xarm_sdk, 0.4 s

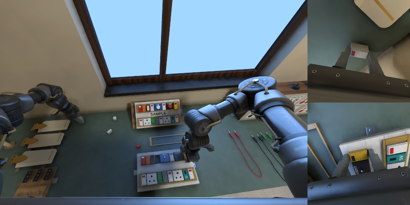R 327 -175 56, 0 0 -100, -99 -11 0, 50. L 581 529 30, 7 -12 -99, 86 51 0, 43. Base. Head 0 48. Camera 129 0 705, 67 0 -74, 0 -100 0
right.set_servo_cartesian([327.2, -175.3, 55.7, 179.7, 0.0, -83.7])
right.set_gripper_position(385)
left.set_servo_cartesian([580.9, 528.9, 30.1, 179.9, 8.0, 121.0])
left.set_gripper_position(333)
base.move(0.0, 0.0, 0.0)
head.move(0.1, 48.0)

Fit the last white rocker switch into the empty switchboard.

right.set_servo_cartesian([330.1, -183.4, 98.9, 179.8, -0.1, -83.7])
left.set_servo_cartesian([570.8, 508.7, 72.1, 179.9, 8.0, 113.8])
left.set_gripper_position(300)
head.move(0.0, 48.0)
